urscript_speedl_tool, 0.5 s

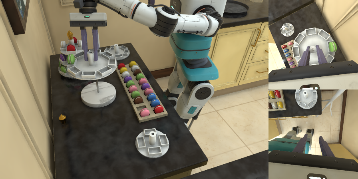R 98 458 1316, 0 100 0, -10 0 99, 50. L -171 446 729, 0 94 -35, -100 0 0, 25. Base. Camera 707, 0 64 77, 100 1 0

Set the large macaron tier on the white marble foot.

speedl(in_tool([0.000, 0.000, 0.000, 0.00, 0.00, 0.00]), a=5) # right
rq_move(155) # right
speedl(in_tool([-0.128, 0.010, -0.035, 0.17, -0.01, -0.47]), a=5) # left
rq_move(255) # left
set_base([0.000, 0.000, 0.000])
